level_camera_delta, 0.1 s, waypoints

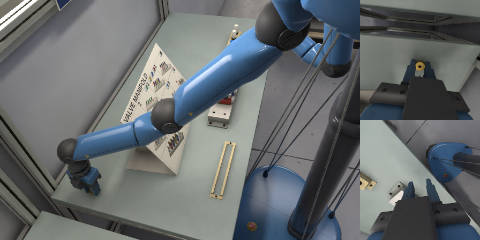R 288 872 1134, 0 100 0, 64 0 -77, 33. L -388 937 562, 0 100 0, -92 0 40, 25. Base. Camera 953, -6 73 68, 100 9 0

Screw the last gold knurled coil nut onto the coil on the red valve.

R501464500500500500501 L500465499500500500475 B500500500
